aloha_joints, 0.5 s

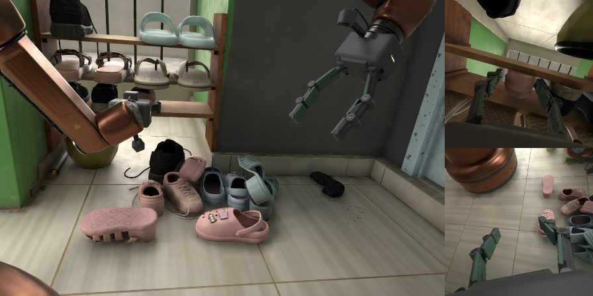R joints 77 20 -37 41 74 -104 53, 688 -114 305, -58 26 -77, 43 90 -2, 95. L joints 44 23 -51 32 -64 -67 147, 754 424 211, 76 64 -11, -64 77 0, 80. Torso joints 25. Camera 117 -284 462, 78 51 -37, 57 -82 9
[0.765, 0.394, -0.884, 0.553, -1.125, -1.171, 2.574, 0.58, 1.351, 0.346, -0.641, 0.707, 1.292, -1.823, 0.929, 0.69, 0.025]

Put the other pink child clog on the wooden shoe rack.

[0.704, 0.398, -0.875, 0.669, -1.132, -1.233, 2.516, 0.58, 1.350, 0.347, -0.640, 0.709, 1.292, -1.824, 0.930, 0.69, 0.025]
